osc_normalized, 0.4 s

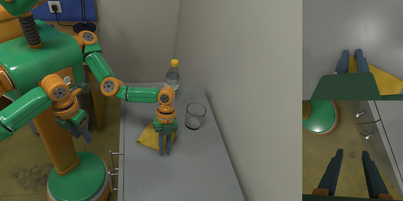R 328 -57 142, 3 14 -99, 97 24 6, 36. L 514 153 16, 25 -23 -94, -64 -77 2, 14. Camera 761 -264 738, -45 57 -69, 76 65 5

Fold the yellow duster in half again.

[0.000, 0.000, 0.000, 0.000, 0.000, 0.000, 0.09, -0.015, -0.020, 0.000, 0.004, 0.005, 0.001, 0.77]
